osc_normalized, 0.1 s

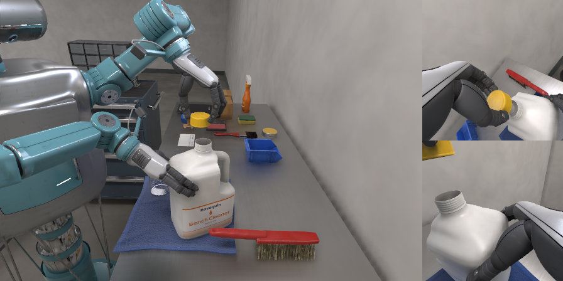R 432 257 1084, 18 72 -67, 97 -25 -1, 96, tips 15 -16 121, 21 108 122, 4 107 125. L 448 304 1245, 0 0 -100, -85 -52 0, 41, tips 16 -17 124, 21 -73 126, 5 -73 125. Camera 827 -55 1456, -61 64 -47, 71 70 3

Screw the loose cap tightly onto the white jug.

[0.000, 0.000, 0.000, 0.000, 0.000, 0.000, -0.95, 0.000, 0.000, 0.000, 0.000, 0.000, 0.000, 0.000, 0.000, 0.000, 0.004, 0.012, -0.048, 0.000, 0.000, 0.000, 0.46, 0.000, 0.000, 0.000, 0.000, 0.000, 0.000, 0.000, 0.000, 0.000]
